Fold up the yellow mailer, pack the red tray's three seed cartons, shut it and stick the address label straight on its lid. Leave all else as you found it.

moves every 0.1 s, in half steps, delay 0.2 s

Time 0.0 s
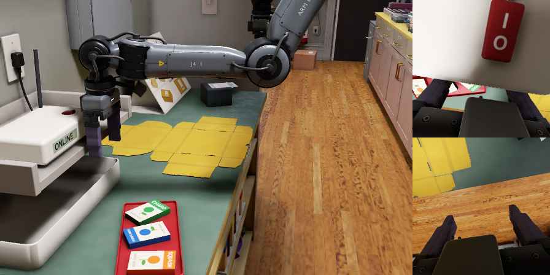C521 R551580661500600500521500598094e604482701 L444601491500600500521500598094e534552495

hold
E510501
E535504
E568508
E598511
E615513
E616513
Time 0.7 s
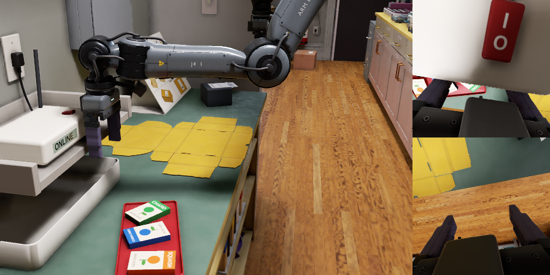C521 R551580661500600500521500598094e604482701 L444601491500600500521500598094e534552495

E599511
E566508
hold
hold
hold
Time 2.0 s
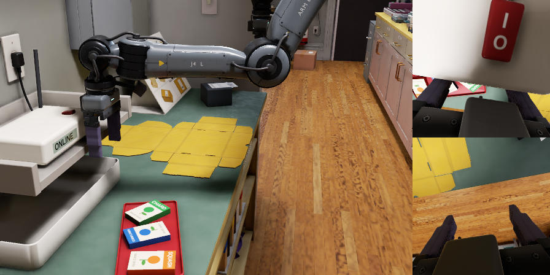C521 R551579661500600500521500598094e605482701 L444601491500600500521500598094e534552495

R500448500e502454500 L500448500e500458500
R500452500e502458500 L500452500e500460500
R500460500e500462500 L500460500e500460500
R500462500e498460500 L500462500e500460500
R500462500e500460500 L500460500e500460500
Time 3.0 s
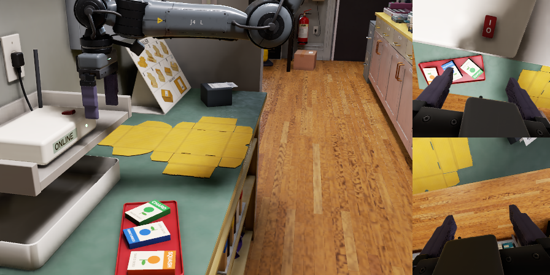C521 R551556661500600500521500598094e605460701 L444578491500600500521500598094e534530495

hold
hold
hold
hold
R498538472500472500460 L546520515500524500460
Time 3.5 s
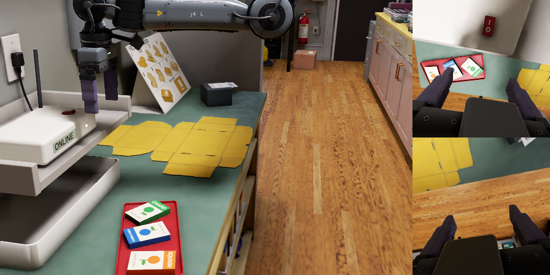C521 R551554661500600500521500598094e604457701 L444576491500600500521500598094e534526495

R498576443500442500460 L592542527500550500460
R503592430500432500460 L613554531500558500460
R497590431500432500500 L607550532500558500500
R496588433500432500500 L605548532500558500500
R496588433500432500460 L607548532500558500460
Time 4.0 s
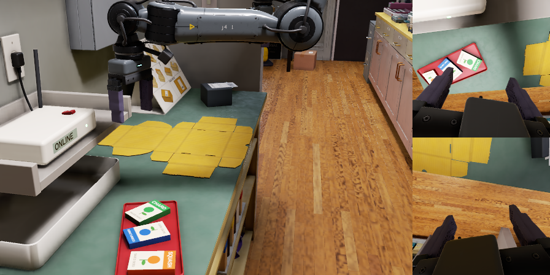C521 R550570649500600500480500598087e594465700 L463584497499600500554501584093e550532497

R498588433500432500460e440564468 L607550532500558498460
R498588433498432500460e443562461 L605550532502558498460
R496588433498434502460e448562456 L603548533502558500460
R496588435500434502460 L606548534500558500460
R496588433500432500460 L607550530500558500460
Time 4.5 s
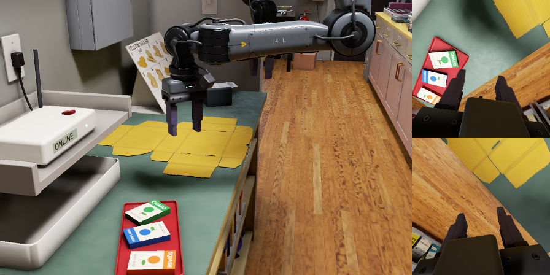C521 R549595631500600500425500566050e577484692 L492598506500600500590500543047e578535497

R497580437500436500472 L605550530502558500500
R498548462500460500500 L603548533502558500500
R500514490 L597544530500554500500
L560528520500532500500
L520510506
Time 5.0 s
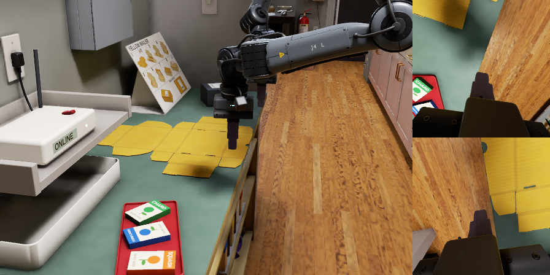C521 R548614616500600500402500521000e565499677 L521611515500600500599500487000e595530478

hold
hold
L498500498500500498500
hold
L498500500 B502496500
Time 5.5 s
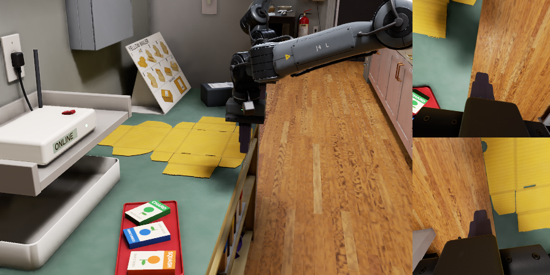C521 R549614617500600500402500522000e565499677 L527614517500600500598500479000e595528470

R500500498 B508485500
B515472500
B520461500
B522458500
R500500502 B520461500
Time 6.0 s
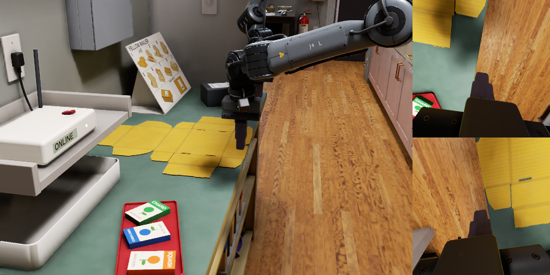C521 R546614626500600500402500522000e563499684 L524614526500600500598500478000e593528477

B514472500
B507487500
hold
hold
hold
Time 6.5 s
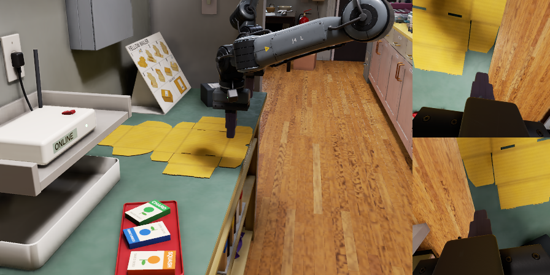C521 R541614643500600500402500522000e558499703 L519614543500600500598500478000e588528497

hold
hold
hold
Re508504500
R500500500e529516502
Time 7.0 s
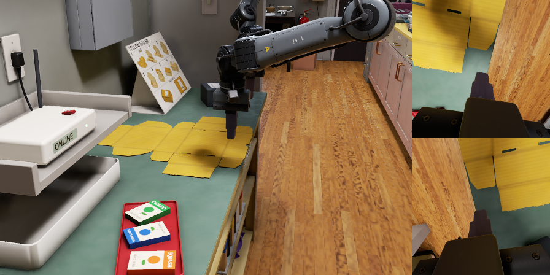C521 R541614642500600500402500522000e558499702 L519614542500600500598500478000e588528496

Re546526502
Re551528501
Re553526497
Re552526495
Re549526491
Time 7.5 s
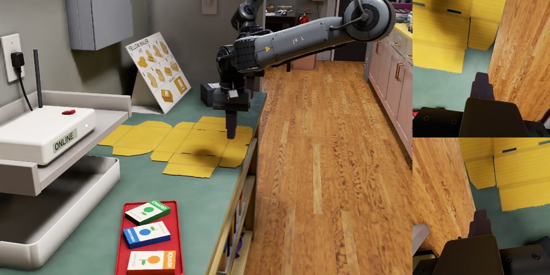C521 R541614642501600500402501522000e566504703 L519614542500600500598500478000e588528496

Re549526489
Re550526485
Re550526483
R500500498e549524479
Re548524477
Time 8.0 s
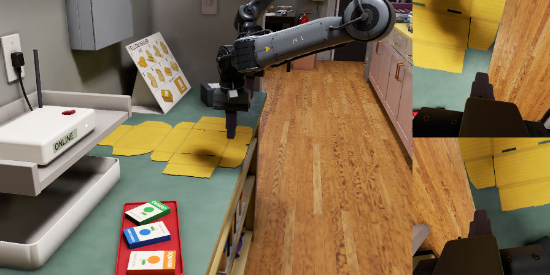C521 R541614642501600500402501522000e580511700 L519614542500600500598500478000e588528496

Re548524475
Re549524471
Re548522467
Re544520468
hold
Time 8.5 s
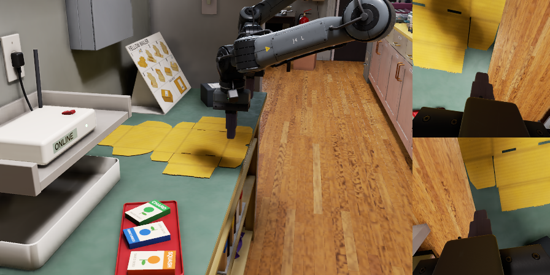C521 R541614642501600500402501522000e594518693 L519614542500600500598500478000e588528496

hold
hold
hold
R500546502 L501546504
R501592506 L501592506
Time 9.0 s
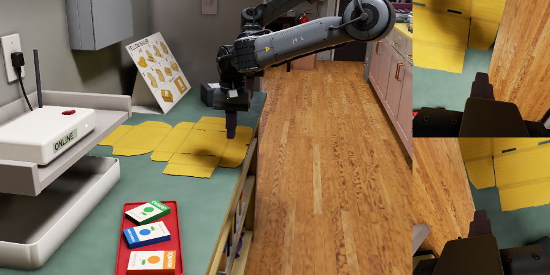C521 R541614642500600500402500522000e599521689 L519614542500600500598500478000e588528496

R501606504 L500606500
R499598504 L500598500
R499568504 L500566502
R498534502 L500534502
R502516500 L502518502
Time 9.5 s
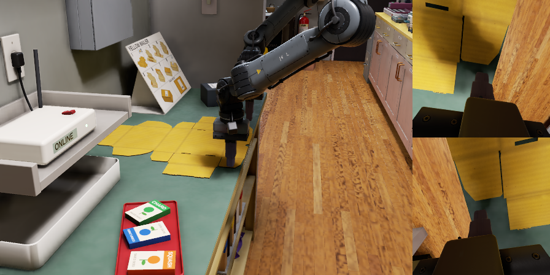C521 R542637643501600500402501522000e594524685 L519637542501600499598499478000e576530495

R502512500 L500512500
hold
hold
R498502492 L502502508
R497500484 L503500514
R495500477 L504500520
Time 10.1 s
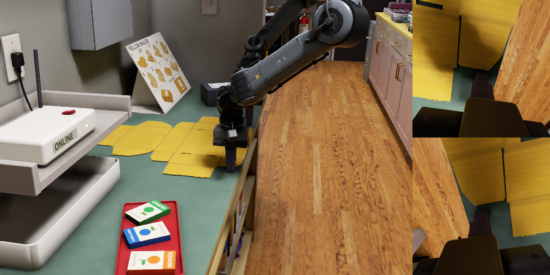C521 R542640643500600500402500522000e592525683 L519640543500600500598500479000e574531496

R500500482 L507500515
R519500484 L525500503
R542498477498498500500 L549498498
R554498474496498501500 L560498495e539488481
R552500476 L554500496
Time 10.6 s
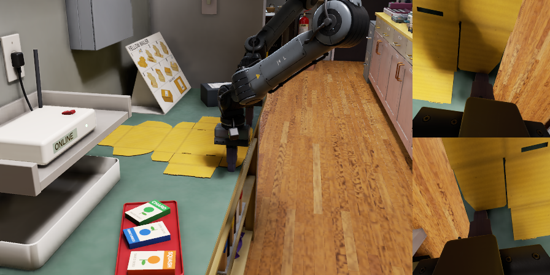C521 R542640640501600501402500522000e593526682 L521640544500600499598500479000e574531496

R530506489 L532506497
R512512497 L511512496
R499510496 L503510503
R498502490 L502502510
R498492490 L503492512
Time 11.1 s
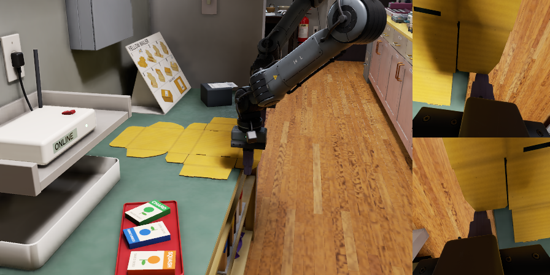C521 R553641638500600500402500521000e598524683 L532641542500600499598500478000e580529492

R497482488 L503482514
R496472482 L503474516
R495466477 L504468520
R493460469 L506460529
R493454459 L508454539504500501500
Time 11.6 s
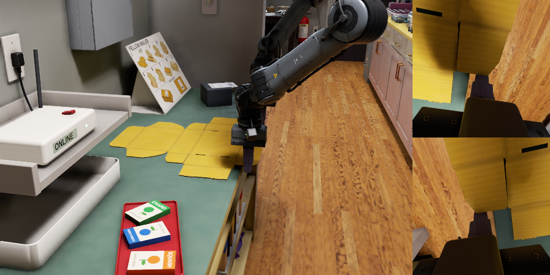C521 R552639638501600501402500521000e599524684 L532639542500600498598500479000e581528491

R489456451 L511456549
R488462445 L513462552
R486476446 L510476555
R489492441 L511492559
R489512439 L513512561
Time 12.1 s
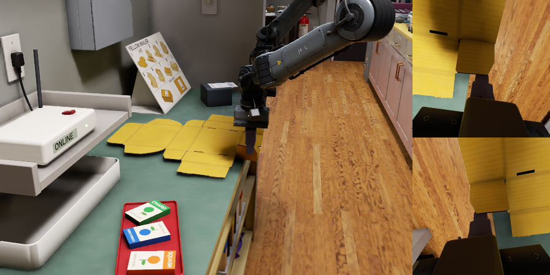C521 R550627628500600500402500521000e600524683 L534627551500600500598500479000e584527491

R485528442 L513528561
R487540452 L511540551
R492546461 L509546541
R496542474 L506542525
R497534488 L503534512
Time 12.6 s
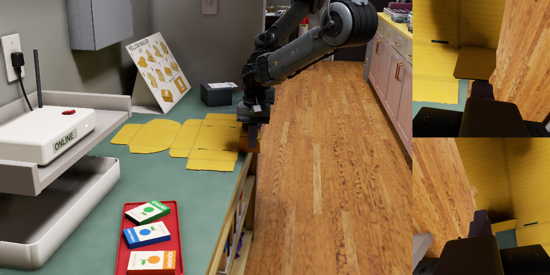C521 R547632613500600500402500521000e594530672 L537632567500600500598500479000e578532500

R499520496 L501520504
R500504500 L500504500
R502480508 L500480490
R504462520 L498462480
R510460535 L493462467
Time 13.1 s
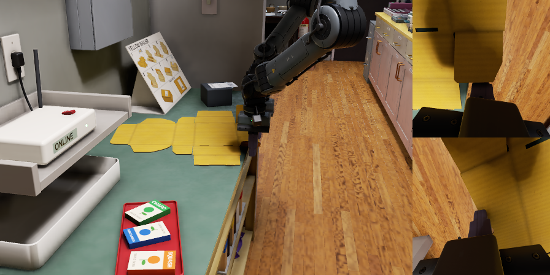C521 R546639609500600500402500521000e590532667 L538639570500600500598500479000e575533505

R513468548 L487468452
R514482563 L486482437
R511494571500500500522 L480494429500500498522e526486470
R484500575500498500500 L456500438500502498500e512494489
R454504571500496500500 L431502456500504500500e488506509
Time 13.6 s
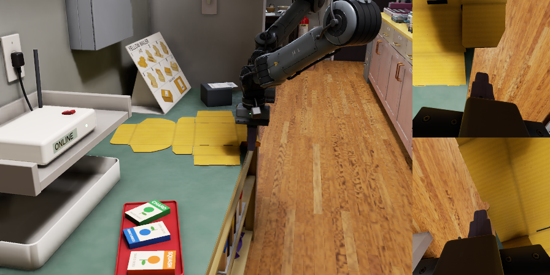C521 R549631620500600500402500521000e597527677 L535631559500600500598500479000e580530495

R429506558500496500500 L413506476500504500500e469514525
R422506546500496498500 L410508491500504500500e455518536
R420508536500496498500 L410508501500504500500
R417508534502494500500 L411508503498504498500
R415508533 L411508503498506498500
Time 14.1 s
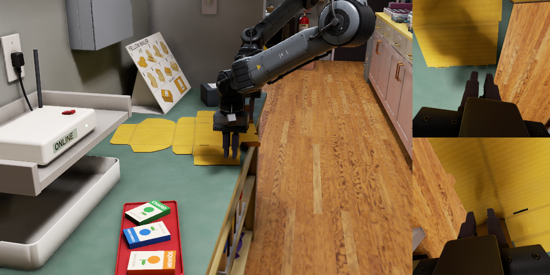C521 R536632637500600499402501518022e591526682 L517632549500600500597500476020e575532498

R415508535500496500500 L409508503500506500500
R417508532500496498500 L409508503
R417510532500496498500 L411508505500504500500
R418518530500494500500 L413516506
R426524526 L424524506500504500500
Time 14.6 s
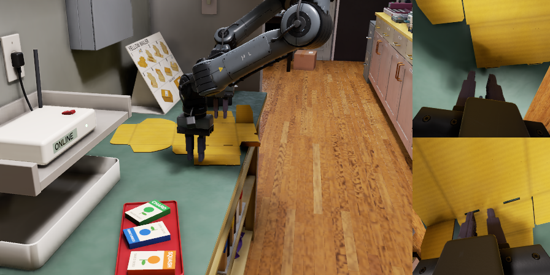C521 R513634647501600500401501514022e573526676 L492634550501600499596499472022e556534509

R456516514500498500500 L454516506
L486506501
hold
hold
R471500535500488500500 L513498532500488500500
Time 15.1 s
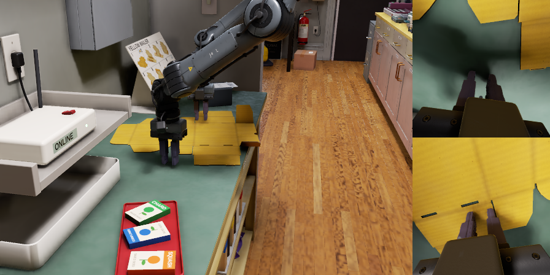C521 R498638652502600499401502511022e557523669 L476638551501600499595498469022e538531517

R449500566500478500500 L527498560500478500500
R453496565502482502500 L525500560500482500500
R472500539502488500500e458480478 L518500535500488500500
R476502524500490500500e461482472 L515502521500490500500
R475500528500490500500e456476469 L512500526500490500500
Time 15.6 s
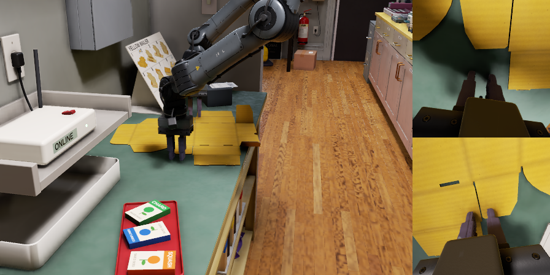C521 R490638663501600500400501500022e547518667 L480638561502600500598498480022e542532521

R473496535502490502500e462478474 L511498530500490500500
R482502520500492502500e480488482 L509502523500492500500
R495512503500496500500e501504487 L506510511
R505516495e514514489 L501512506
R503510495e513512493 L501508504
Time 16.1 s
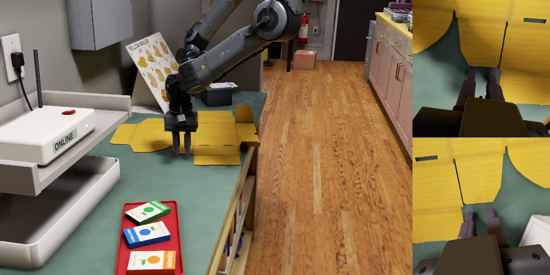C521 R484638670501600500400501491022e537513660 L484638567502600500599498489022e544532525

R501504494e511510496 L498502511
R497500488e512512497 L501502512
R504500481500504500500e535528501 L497500503500504500500
R520502461500510500500 L488500482500510500500
R536502441498514498500 L482500463502516500500
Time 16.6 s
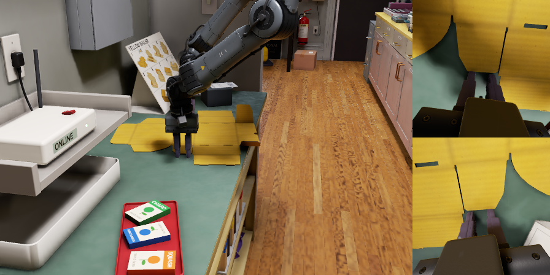C521 R485640668501600501400501490022e541516658 L484640569502600500599498489022e542532527

R540502432496514501500 L480500457502518500500
R538500430496516501500 L480500457502518500500
R540500432498516500500 L479500461502520500500
R532502442496514501500 L482500465502518500500
R519504467 L489502476
